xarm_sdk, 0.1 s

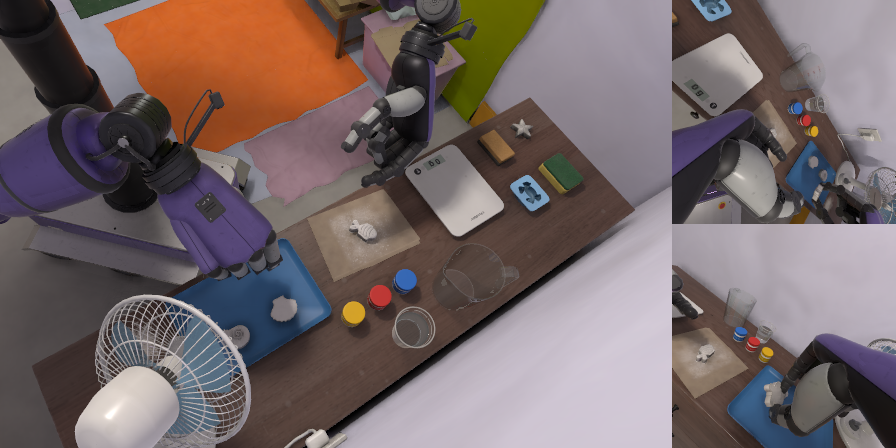R 609 -350 126, 18 2 -98, 82 -56 14, 13, tips 26 54 217, 27 107 219, 12 79 109, -18 75 98, -39 74 89. L 769 -132 202, -58 -79 -19, -54 20 82, 45, tips 26 -33 218, 26 -131 219, 11 -77 129, -17 -71 115, -38 -68 104. Camera 741 -639 988, 1 41 -91, 97 21 10
right.set_servo_cartesian([609.2, -349.9, 126.2, 172.1, -6.4, 56.4])
right.set_gripper_position(64)
right.move_thumb(26.1, 54.2, 217.4)
right.move_index(27.0, 107.3, 219.2)
right.move_middle(11.8, 78.8, 109.1)
right.move_ring(-17.9, 75.1, 97.9)
right.move_little(-39.1, 73.6, 88.8)
left.set_servo_cartesian([769.5, -132.1, 201.8, 102.9, -33.2, -43.2])
left.set_gripper_position(226)
left.move_thumb(26.2, -32.9, 217.7)
left.move_index(26.4, -131.1, 219.2)
left.move_middle(11.1, -76.5, 129.5)
left.move_ring(-16.9, -70.7, 115.2)
left.move_little(-37.5, -68.5, 104.2)

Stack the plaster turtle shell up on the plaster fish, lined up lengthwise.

right.set_servo_cartesian([626.2, -327.3, 137.8, 168.4, -15.3, 60.1])
right.set_gripper_position(0)
right.move_thumb(26.9, 66.9, 214.2)
right.move_index(28.8, 95.3, 216.2)
right.move_middle(11.7, 78.7, 109.8)
right.move_ring(-17.9, 75.3, 97.6)
right.move_little(-38.4, 73.5, 88.7)
left.set_servo_cartesian([763.2, -128.9, 212.6, 94.3, -31.3, -36.4])
left.move_thumb(26.2, -33.0, 217.7)
left.move_index(26.3, -130.7, 219.2)
left.move_middle(11.1, -76.6, 129.7)
left.move_ring(-17.0, -70.8, 115.1)
left.move_little(-36.4, -67.9, 104.6)
